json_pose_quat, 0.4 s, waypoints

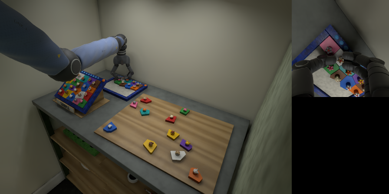R 990 -282 28, 0 -1 -100, 39 -92 0, 14, tips 0 -21 158, 15 14 160, -15 15 160. Base. Camera -20 -671 563, 82 18 -54, 23 -97 2
{"arm": {"position": [0.990, -0.282, 0.028], "rotation": [0.003, 0.980, 0.200, -0.002], "gripper": 0.014, "thumb": [0.000, -0.021, 0.158], "index": [0.015, 0.014, 0.160], "middle": [-0.015, 0.015, 0.160]}, "base": [0.000, 0.000, 0.000]}

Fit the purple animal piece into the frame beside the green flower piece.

{"arm": {"position": [0.990, -0.282, 0.032], "thumb": [0.000, -0.019, 0.159], "index": [0.015, 0.017, 0.160], "middle": [-0.015, 0.017, 0.160]}}
